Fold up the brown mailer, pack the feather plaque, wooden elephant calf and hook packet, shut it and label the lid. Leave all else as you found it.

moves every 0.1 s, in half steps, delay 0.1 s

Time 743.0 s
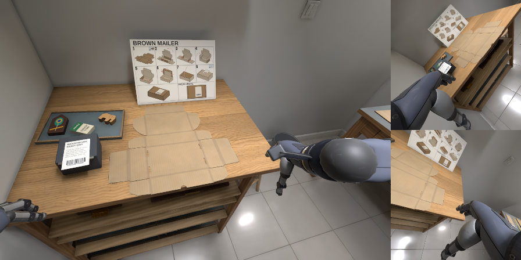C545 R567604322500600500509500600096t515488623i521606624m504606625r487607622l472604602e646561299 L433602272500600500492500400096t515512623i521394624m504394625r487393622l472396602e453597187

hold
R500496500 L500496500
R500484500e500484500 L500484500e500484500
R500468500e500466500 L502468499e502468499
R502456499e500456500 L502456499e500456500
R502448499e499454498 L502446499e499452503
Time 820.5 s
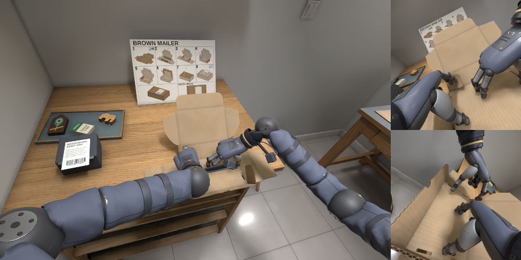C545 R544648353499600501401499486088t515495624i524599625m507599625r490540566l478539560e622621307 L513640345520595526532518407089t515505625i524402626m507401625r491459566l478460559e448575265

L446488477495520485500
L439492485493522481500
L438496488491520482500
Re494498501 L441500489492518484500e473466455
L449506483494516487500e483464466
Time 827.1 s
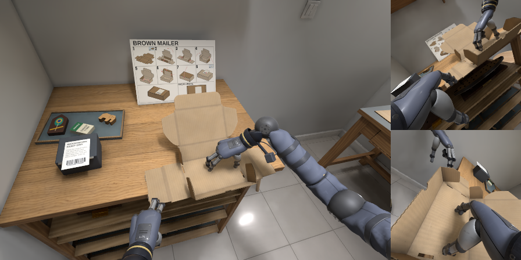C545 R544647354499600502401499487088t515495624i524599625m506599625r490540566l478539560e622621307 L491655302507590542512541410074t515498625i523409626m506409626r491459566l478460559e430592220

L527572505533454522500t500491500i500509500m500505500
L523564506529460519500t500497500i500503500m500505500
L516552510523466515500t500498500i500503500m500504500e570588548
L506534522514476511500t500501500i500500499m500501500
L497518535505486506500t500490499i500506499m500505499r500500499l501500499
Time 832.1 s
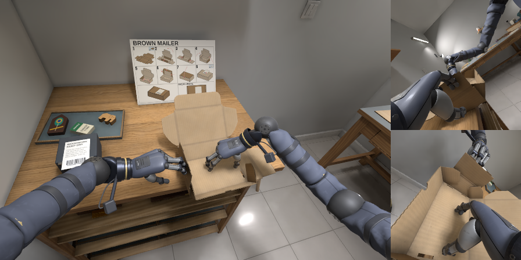C545 R544648354499600502401499487089t515495624i524599625m506599625r490540566l478539560e622621307 L499630330562576521428565476052t515487624i524420625m506420625r490460566l479460559e438573251

L549504518500500491500
L546510517502500495500i500499500
L541518515500500500500m500499501
L536524514499500503500
L523522511498500505500
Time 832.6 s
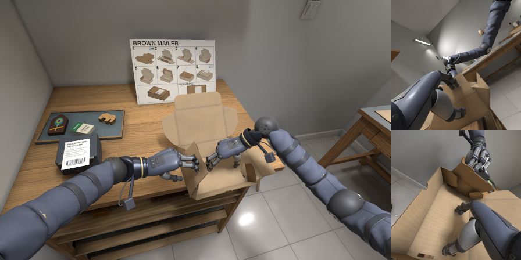C545 R544648354499600502401499487089t515495624i524599625m506598625r490540566l478539560e622621307 L511632334565573521431568477052t515487624i524420625m506419625r490460566l479460559e442577257

Lm500501500
L488498499499498498500
L469482491502498495500
L456480488501500497500m500502500
L454484487
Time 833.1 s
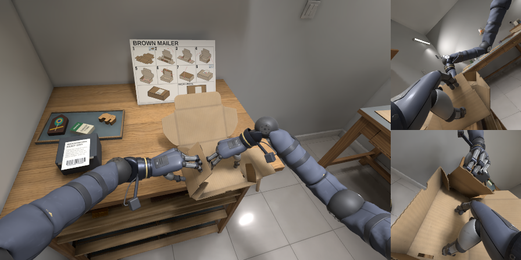C545 R544648354499600502401499487089t515495624i524599625m506599625r490540566l478539560e622621307 L510631334565573522431569477052t515487624i524420625m506419625r490460566l479460559e441577255

L452492488497500504500
R502522495 L446498486496500506500e488478479
R502486495 L444504485495500509500
R503438492 L444508485497500513500m500499500
R503398496496502497500m500499500 L461508488498502510500
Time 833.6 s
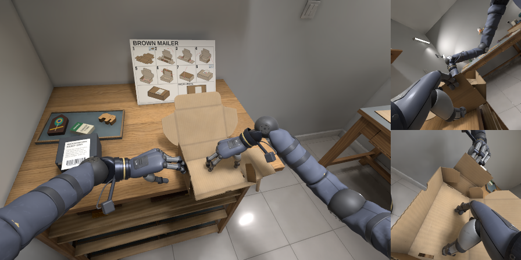C545 R544647353500600501401500486089t515495624i524599625m508600626r490540566l478539560e622619307 L496629330562576521428565476052t515487624i524420625m506420625r490460566l479460559e437572249

R506394499492506502500m498499499
R512424505480516510500 L500500500498500501500
R515456513468526520500m499500499 L503500501
R519482515461530524500
R519494515459532525500
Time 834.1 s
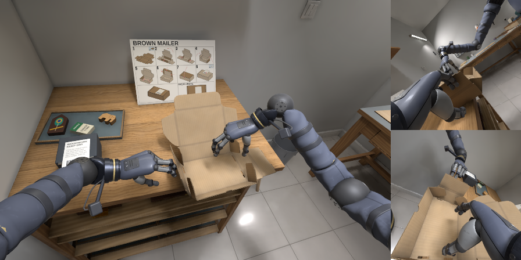C545 R546624354490598483401490502089t515495624i524599625m506599626r490540566l478539560e622614311 L491630328559579519425562475052t515487624i524420625m506420625r490460566l479460559e436571248

R519498515459534525500
R520500514460534527500
R520502514460532527500
R520502513461532524500
R519502511461534524500
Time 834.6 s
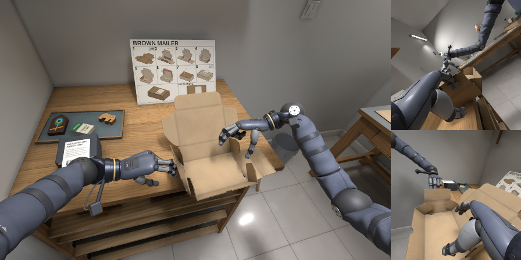C545 R550623357457579455412475539089t515495624i524599625m506599625r490540566l478539560e626622305 L491630328559579519425562475052t515487624i524420625m506420625r490460566l479460559e436571248

R519502511460534527500 L500500500
R519502511460532527500
R516504510459532525500
R516504510459534525500
R517502507461534526500e504548454
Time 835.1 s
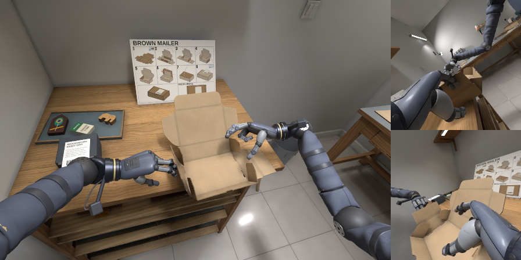C545 R554622360429549449433478571089t515495624i524599625m506599625r490540566l478539560e629630297 L491630328559579519425562475052t515487624i524420625m506420625r490460566l479460559e436571248

R517506507463530525500
R514510506466528521500
R509524505474520515500
R504546500487512509500
R502540499
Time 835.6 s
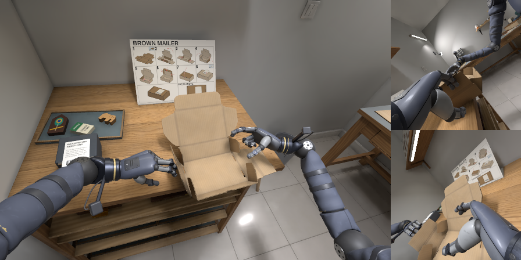C545 R557625362409515461460495591089t515495624i524599625m506599625r490540566l478539560e628641283 L491630328559579519425562475052t515487624i524420625m506420625r490460566l479460559e436571248

R500516500498500501500
hold
R500500500500500500500
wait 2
L502498499
R501498497 L503498496
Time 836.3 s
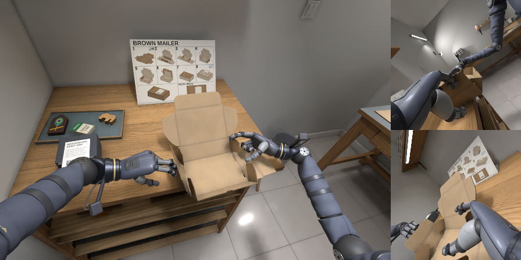C545 R557629362409514462461495592089t515495624i524599625m506599625r490540566l478539560e628642283 L491630328559579519425562475052t515487624i524420625m506420625r490460566l479460559e436571247

L501498497
hold
hold
hold
R503504501500498500500t500494499i500505500m500507500
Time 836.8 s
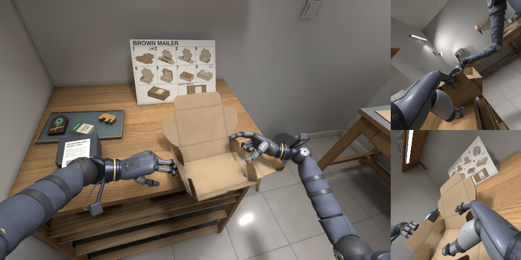C545 R557629362409514462461495592089t515495624i524599625m506599625r490540566l478539560e628642282 L491630328559579519425562475052t515487624i524420625m506420625r490460566l479460559e436571247

R505510502497496499500
R505512502492496497500t500495499i500505499
R502512499487498495500
R501510497488500495500
R501510493492500497500
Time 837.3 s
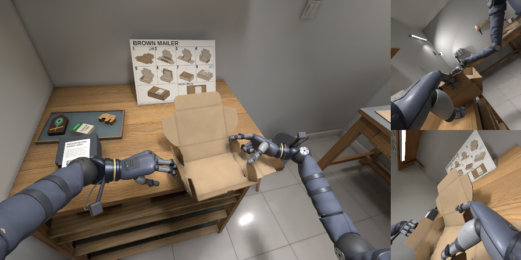C545 R558631362410513459459503591096t515489623i524605625m509607625r490540566l478539560e629641284 L491630328559579519425562475052t515487624i524420625m506420625r490460566l479460559e436571247

R503508487495500498500m497499500
R504508485
R505506484495500498500m496498500
R505506484m495498500
R506508486495500498500m494498501 L500500500
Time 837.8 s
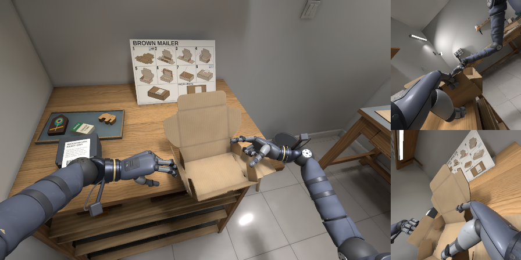C545 R559631359410513459459505591096t515488623i524605624m509606625r490540566l478539560e631642281 L491630328559579519425562475052t515487624i524420625m506419625r490460566l479460559e436571247

R506508486495500498500
R505508484492500497500m494499501
R504508485m494500500
R505508487492498497500m494501500
R505510488492498497500m495502499
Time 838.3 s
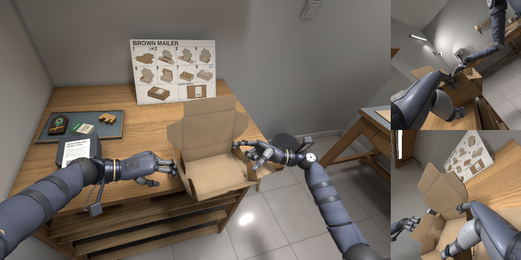C545 R561631354410513458459508591096t515488623i524605624m506603626r490540566l478539560e634643277 L491630327559579519425562475052t515487624i524420625m506419625r490460566l479460559e436571247

R503516492503500501500m495503499
R501520497514500506500
R500520500517500507500m496504499
R500520500514500506500m496505499
R498516501508500503500
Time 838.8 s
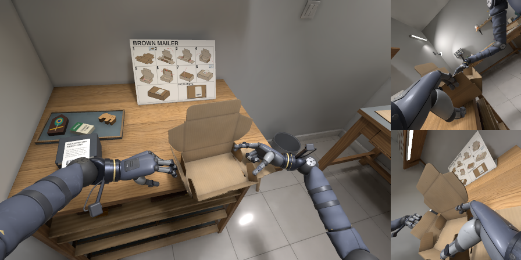C545 R561633353409513460459494591096t519488623i524605624m505605625r490540566l478539560e632645274 L491630327559579519425562475052t515487624i524420625m506419625r490460566l479460559e436571247

R498514501t495501500
Rt493501500
Rt491501500m497502500
Rt492509501i500496501m499497500
R499514503t494516501i500488501m500488500 L504500503
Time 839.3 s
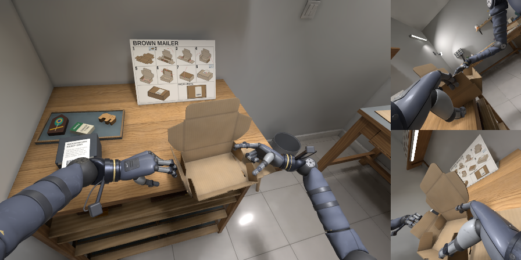C545 R561633353409514460459493591096t520489623i524605625m505607625r490540566l478539560e632645274 L491630327559579519425562475052t515487624i524420625m506419625r490460566l479460559e436571247

R497514504i500487500m500488500
R497514504497498499500t494510499i500489499m500488500 L506500504
Rt494511500i500489500m499488500 L506500504501500497500
R498510501t494515500i500487500m499488500 L505500502
Rt494515500i500487500m499488500
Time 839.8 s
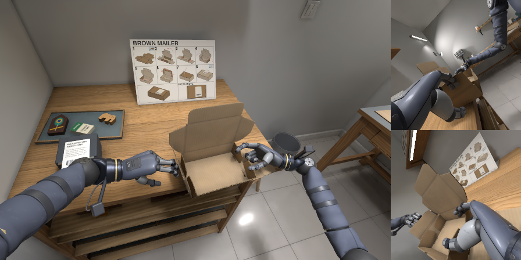C545 R561634353410514459458494591061t521511625i524586625m507588625r490540566l478539560e631645275 L493630328560578520426563475052t515487624i524420625m506419625r490460566l479460559e436571247

R496508502t494511500i500488500m499488500 L505500502500498500500
Rt495509499i500488500m499488500 L505500502
R498506501500498500500t497508500i500488500m499488500 L505500502501500497500
R498506501t497503500i500495500m499487500 L504500500501500497500e500494504
R499508503t498503500i500496500m499494500 L505500502e500492504
